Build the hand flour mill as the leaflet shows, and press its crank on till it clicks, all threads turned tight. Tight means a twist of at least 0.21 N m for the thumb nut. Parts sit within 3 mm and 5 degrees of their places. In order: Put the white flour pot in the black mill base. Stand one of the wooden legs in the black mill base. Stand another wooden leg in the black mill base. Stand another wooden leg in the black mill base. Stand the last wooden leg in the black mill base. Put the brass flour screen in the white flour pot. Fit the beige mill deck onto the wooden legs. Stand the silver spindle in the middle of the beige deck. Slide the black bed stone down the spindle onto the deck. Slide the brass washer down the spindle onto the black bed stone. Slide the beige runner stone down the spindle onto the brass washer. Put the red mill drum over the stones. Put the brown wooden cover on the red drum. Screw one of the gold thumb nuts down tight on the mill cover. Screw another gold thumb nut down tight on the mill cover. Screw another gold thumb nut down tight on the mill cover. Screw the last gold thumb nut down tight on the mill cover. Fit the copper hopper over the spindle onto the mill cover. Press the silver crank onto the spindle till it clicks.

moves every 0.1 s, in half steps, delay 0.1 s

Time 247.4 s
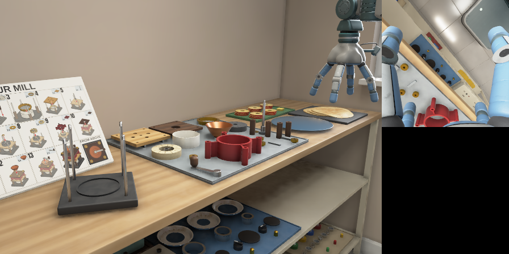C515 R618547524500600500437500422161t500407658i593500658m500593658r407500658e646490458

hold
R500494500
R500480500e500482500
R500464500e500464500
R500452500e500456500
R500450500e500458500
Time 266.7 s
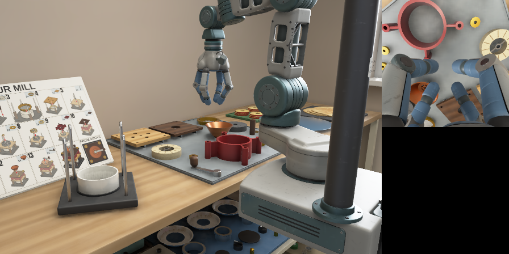C515 R517553541500600499415500553036t500472658i528500658m500527658r472500658e562475485

R573508579502512500500
R573508579502512498500
R574508581502510498500
R574508581502510500500
R574508581500512500500
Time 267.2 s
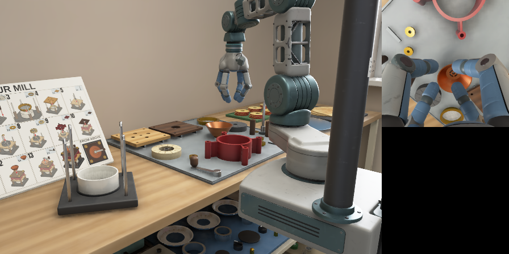C515 R537556562500600500421500561036t500472658i528500658m500527658r472500658e564475496

R572510581500512500500
R573518579502510500500
R569528575502510500500
R554548560502508498500
R537566543502506498500
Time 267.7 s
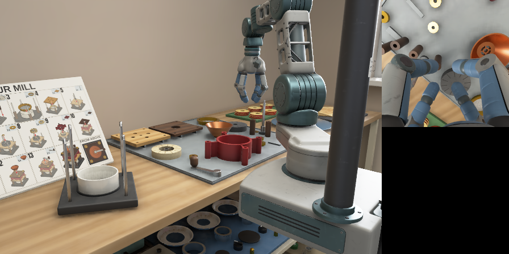C515 R556561583499600499428500569036t500472658i528500658m500527658r472500658e568479513

R519562521
R506548506
R500526500
hold
hold
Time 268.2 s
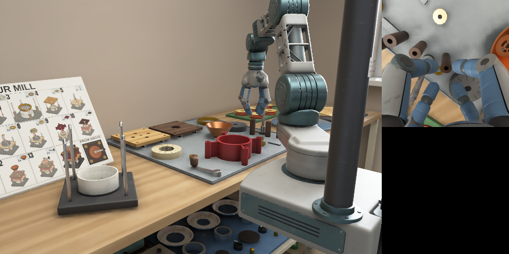C515 R560573588500600500429500570036t500472658i528500658m500527658r472500658e569483521

hold
R498500500
hold
hold
R498500500
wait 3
R500520500
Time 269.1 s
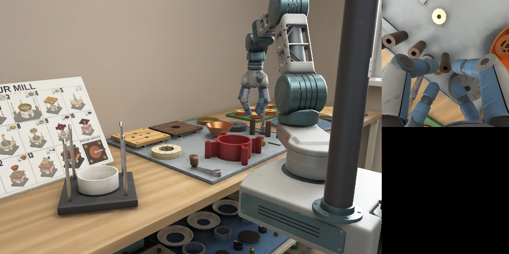C515 R560573588500600500429500570036t500472658i528500658m500527658r472500658e569482521

R498542500e507508515
R498548498e507510517
R500542498e501508514
R500524500
hold
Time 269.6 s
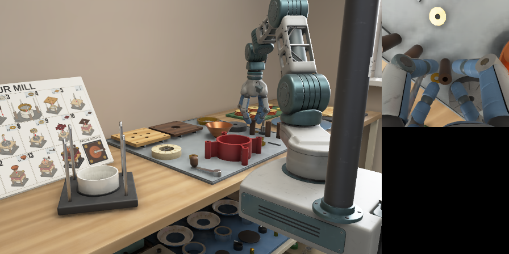C515 R559583587500600500429500570036t500472658i528500658m500527658r472500658e569484524

hold
Rt500506500i495500500m500494500r506500500
hold
Rt500506500i494500500m500494500
Rt500506500i494500500m500494500r506500500
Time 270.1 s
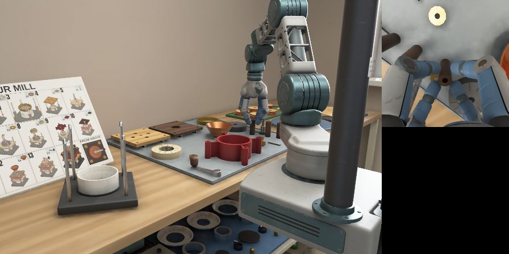C515 R560583588500600500429500570027t500477658i524500658m500523658r477500658e569484525

Rt500506500i495500500m500494500r506500500
Rt500506500i494500500m500494500r506500500
Rt500501500i494500500m500499500r506500500
Rt500503499i498500499m500497499r503500499
Rt500506497i494500497m500492496r507500496
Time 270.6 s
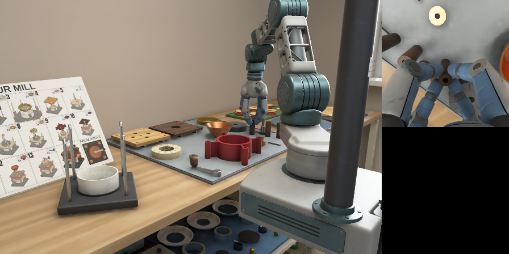C515 R560583588500600500429500570018t500482659i518500659m500519659r482500659e569484524

Rt500509495i490500494m500487493r512500493
Rt500510495i487500493m500485492r514500492
hold
Rr513500494
hold
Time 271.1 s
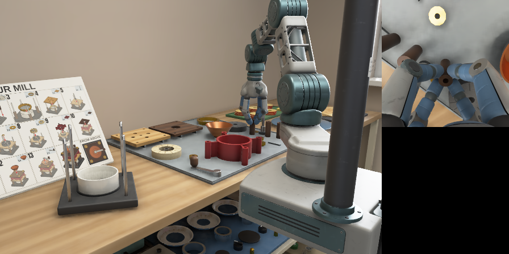C515 R560583588500600500429500570015t500483658i517500657m500518658r483500657e569484525

hold
hold
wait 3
R500474498
R494450494
R477434478
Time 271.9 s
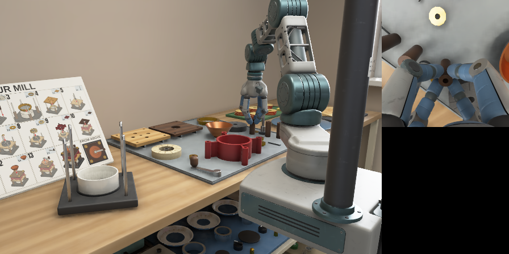C515 R560581588500600500429500570015t500483658i517500657m500518658r483500658e569484524

R455432463
R434446445
R423466432
R417478428
R417478428
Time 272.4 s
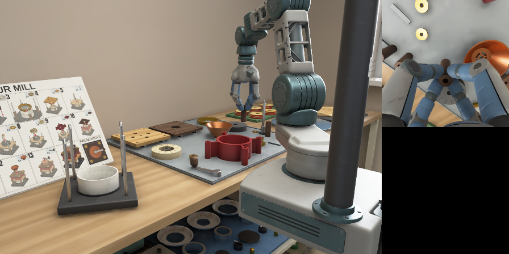C515 R547567576500600501429500570015t500483658i517500657m500518658r483500658e565478510

R417478428
R417478428
R417478430
R417478430
R417478428
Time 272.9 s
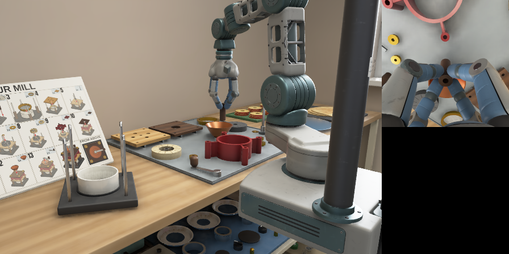C515 R524561557500600501429500570015t500483658i517500657m500518658r483500658e559476497

R417478428
R417478428
R417478430
R417478430
R417478430
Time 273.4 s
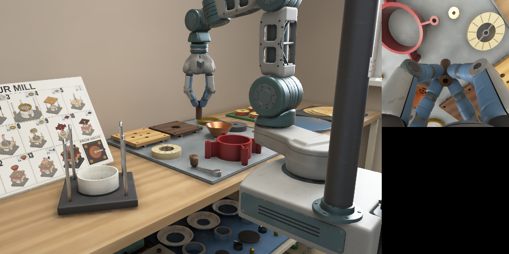C515 R502555537500600500429500570015t500483658i517500657m500518658r483500658e553475488

R417480428
R417480428
R417478430
R417478430
R417478430
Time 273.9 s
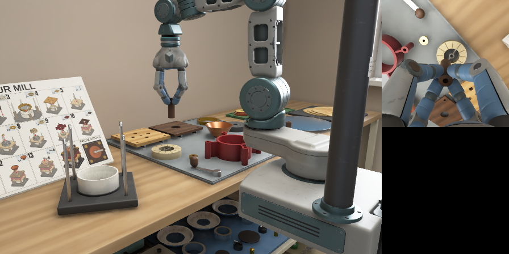C515 R479549518501600500429500570015t500483658i517500657m500518658r483500658e542475484

R417478428
R417478428
R417480430
R417480430
R417478430
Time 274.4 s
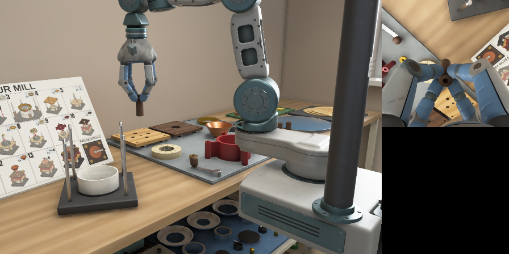C515 R457543498501600500429500570015t500483658i517500657m500518658r483500658e526477479

R417478428
R417480428
R417480430
R419480430
R423482432
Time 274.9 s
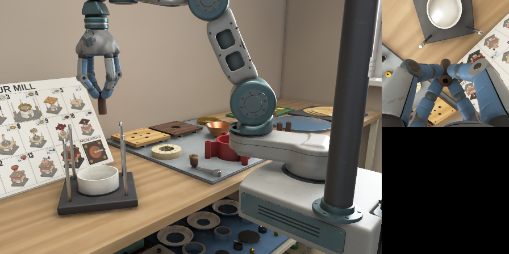C515 R435537479501600500429501570015t500483658i517500657m500518658r483500658e505482471

R428488441
R451508460
R475526480
R492518495
R498506500
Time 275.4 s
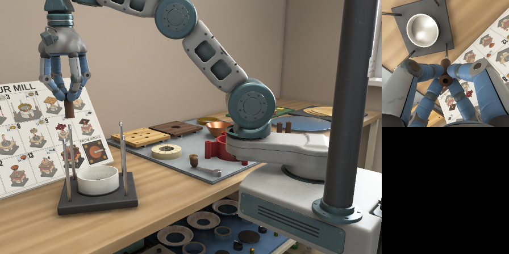C515 R419537466501600500429500570015t500483658i517500657m500518658r483500658e489492463

hold
Rt500508496i488501494m499487493r514501493
hold
hold
R500502500
